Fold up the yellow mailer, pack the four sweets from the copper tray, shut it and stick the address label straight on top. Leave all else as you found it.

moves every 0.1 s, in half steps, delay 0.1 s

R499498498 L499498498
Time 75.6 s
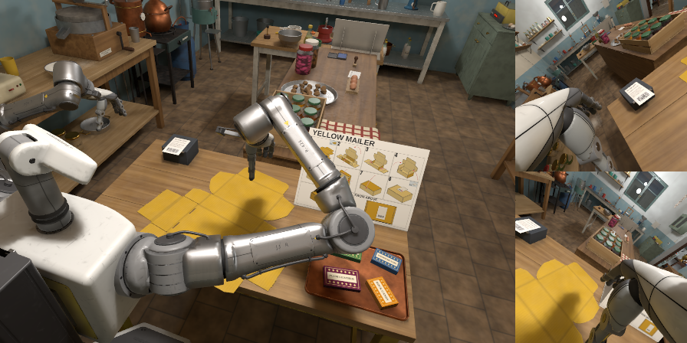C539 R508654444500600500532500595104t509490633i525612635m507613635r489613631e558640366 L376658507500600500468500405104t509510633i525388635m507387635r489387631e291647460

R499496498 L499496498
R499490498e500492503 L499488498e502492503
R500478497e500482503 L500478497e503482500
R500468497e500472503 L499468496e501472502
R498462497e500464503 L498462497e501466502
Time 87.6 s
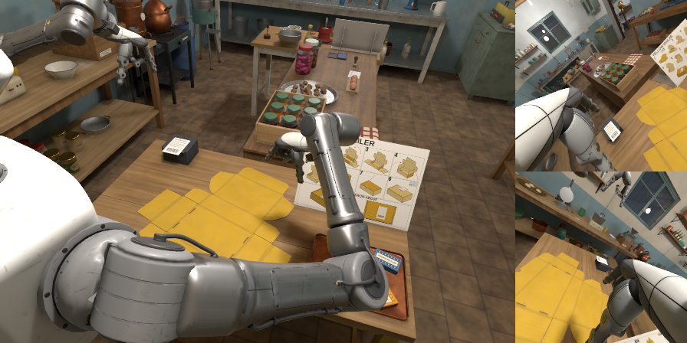C539 R527647430490599510428486567073t509490633i517611635m507547580r489543572e552635330 L420599473500600500448500414073t509510633i517389635m506452586r489457576e327588445

R500510497t501506501i500496501 L504518498500508500500t501494501i500504501m500500497
R500526497t502509501i500493501 L513548501501518499500t502491500i500506500
R500542500t502510500i500491500 L520578505501530496500t502490500i500507499
R500552500i500490499 L523598508501538496500t501494499i500507499
R500558500i500490498 L527608509501542496500t501495499i500508499
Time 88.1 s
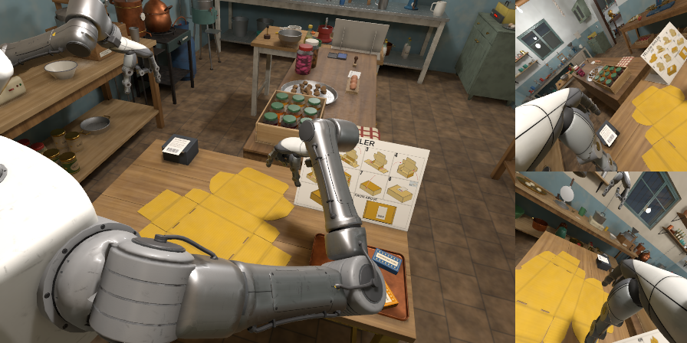C539 R527653430490599510427486567059t510499635i516602636m507547580r489543572e550637330 L423609474501600500437501422058t510500634i516398636m507453580r489457571e325594444

R501560499t501502499i500490495 L529610507503544494500t501493499i500509496
R501558499t501506499i500491492 L529610507503542494500t502491496i500510493
R500560497t502509496i500491490 L527612509501542493500t503490492i500509490
R499558499t502510492i500491493 L527610509501544493500t502490490i500509492
R500560497t502509490i500496497 L529610507503544494500t502491493i500509496
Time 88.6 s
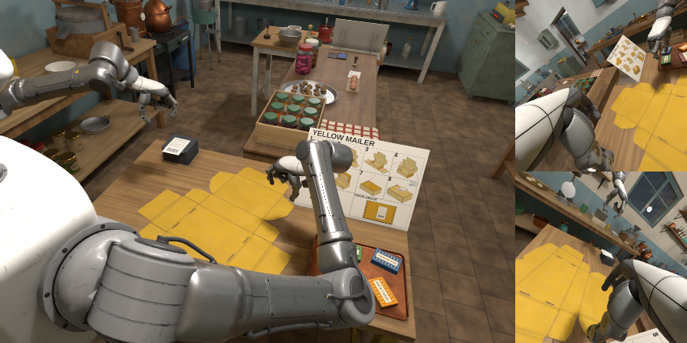C539 R527668431490599509428486567044t511507633i517586628m507547580r489543572e547644327 L430637477504600500414504449040t512489631i517413630m507453580r489457571e324613441

R500558500t502509493i500496500 L529610507503542494500t502491496i500504499
R501558499t502509496i501496500 L527610509503542494500t501495500
R501560499t500505502i501493498m500500499r500500499 L529610510503542494500t499498502i501507498m500500498r500499499
R501560499t499496502i500499500m500500499r501500500 L530610509501542496500t499506502i500502500m500500499r500499500
R500558500t500498499m500500501 L530608509503542494500t500503499m500500501
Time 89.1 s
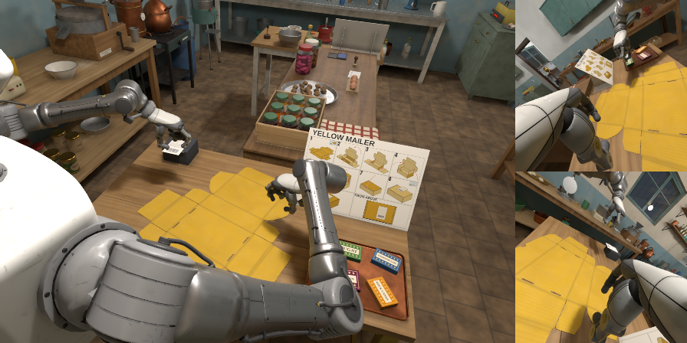C539 R528686431490599509428486567022t515523623i517576623m507547580r489543571e543650326 L439671480510600498401509493023t515477623i517423623m507453580r489457571e332627440

R501558499t500501498m500500501 L529608507504542496500t500500498m500500501
R499558499t501503498r499500500 L527608509504542496500t501497498
R499558499t501504499 L527608509504544496500t501496499
R501542499t500509498i501491497m500500498r500500499 L521576506503532497500t500491498i501508497m500500499r500500499
R500518497t501516496i503484494m500500496r500500497 L510530501t501484496i503516494m500500496r500500497
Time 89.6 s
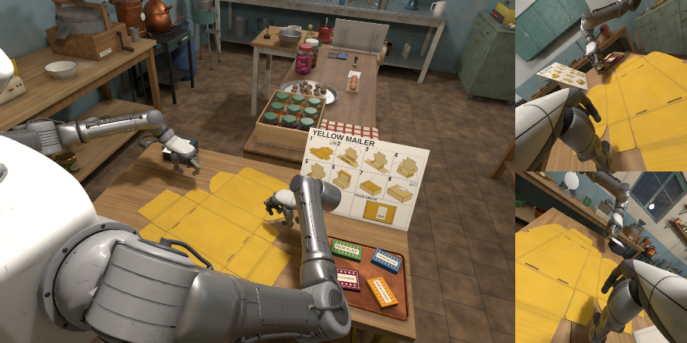C539 R528703432490599510427486567023t515523622i517577624m507547581r489543571e538655326 L447702483513599495407514533023t515477622i517424624m507453580r489456571e353639441

R498500496t500501500i500500501m500500501r501500500 L500502497503502500500t500500501i500498501m500500501r500501500
Rt499494502i499509503m500500502r500500501 L494496497t499506502m500500502
Ri498510503 Li498490503
hold
Rt500499500
